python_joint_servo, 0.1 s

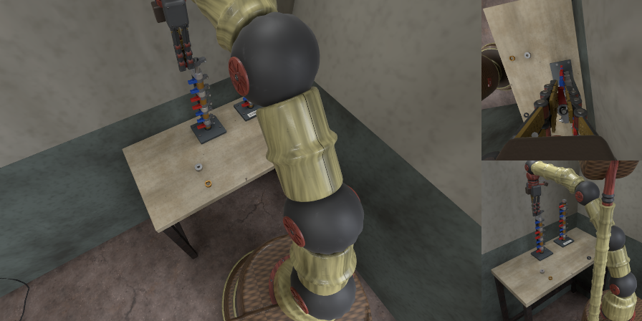R joints -16 24 11 57 0 88 -83, 681 185 1061, 0 0 -100, 99 15 0, 13. Torso joints 21. Base. Camera 44 177 1498, 51 -13 -85, -25 -97 0
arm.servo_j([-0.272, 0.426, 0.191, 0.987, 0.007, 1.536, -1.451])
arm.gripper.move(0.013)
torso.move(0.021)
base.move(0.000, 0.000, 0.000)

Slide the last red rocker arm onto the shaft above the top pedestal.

arm.servo_j([-0.270, 0.423, 0.192, 0.990, 0.009, 1.531, -1.453])
arm.gripper.move(0.007)
